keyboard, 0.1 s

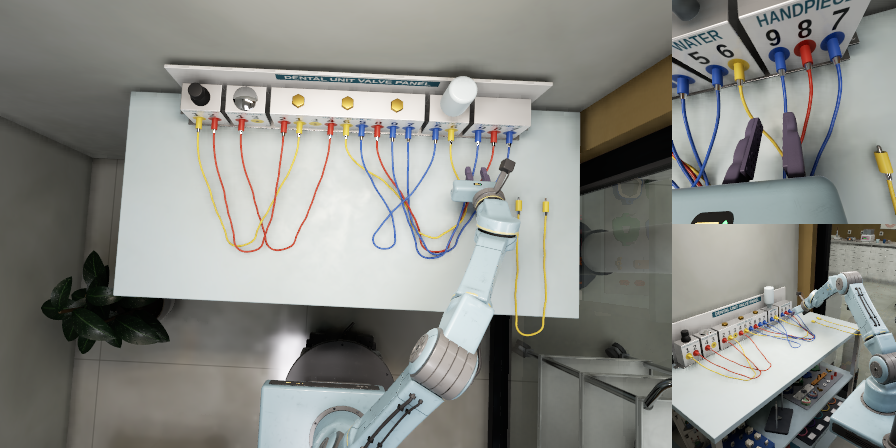R 341 1175 225, 3 64 77, 100 1 -5, 25. Base. Camera 1264, 0 100 9, 100 0 0

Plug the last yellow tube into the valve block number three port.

> d17 f1 s14
